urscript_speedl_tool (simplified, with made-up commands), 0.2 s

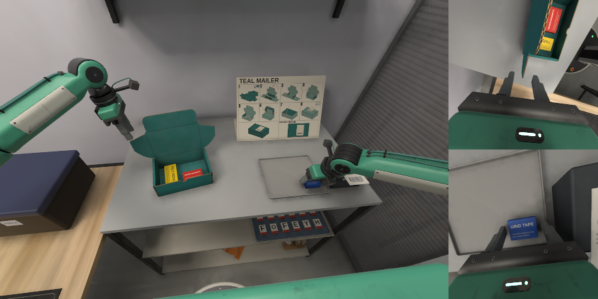R 352 599 406, -5 96 28, 99 1 12, 76. L -333 407 477, 15 99 -1, 29 -6 -95, 39. Base. Head -6 46. Camera 625, 0 72 69, 100 0 0

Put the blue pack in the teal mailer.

right: speedl(in_tool([-0.005, 0.003, 0.013, 0.00, 0.00, 0.00]), a=5)
right: rq_move(79)
left: speedl(in_tool([0.000, 0.000, 0.000, 0.00, 0.00, 0.00]), a=5)
left: rq_move(164)
set_base([0.000, 0.000, 0.00])
set_head([0.00, 0.00])
